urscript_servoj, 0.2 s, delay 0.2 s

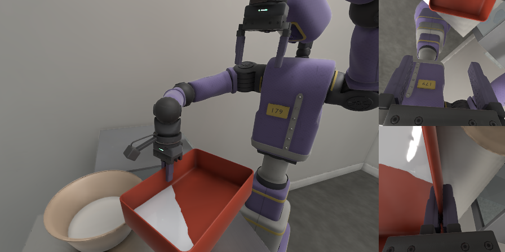R joints 71 46 -66 84 74 -90 39, 424 -206 172, 7 5 -100, -9 -99 -6, 3. L joints 146 -6 -112 54 146 -103 56, 324 -53 471, 0 0 -100, 0 -100 0, 68. Torso joints 419. Camera 724 60 486, -76 -52 -39, -57 82 4
servoj([1.2315, 0.7980, -1.1503, 1.4650, 1.2843, -1.5714, 0.6846]) # right
rq_move(244) # right
servoj([2.5403, -0.0965, -1.9495, 0.9399, 2.5503, -1.7958, 0.9714]) # left
rq_move(0) # left
set_torso([0.419])

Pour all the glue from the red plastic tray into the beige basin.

servoj([1.2290, 0.8008, -1.1136, 1.3960, 1.3043, -1.5701, 0.8888]) # right
rq_move(255) # right
servoj([2.5412, -0.0975, -1.9490, 0.9357, 2.5508, -1.7991, 0.9701]) # left
set_torso([0.418])
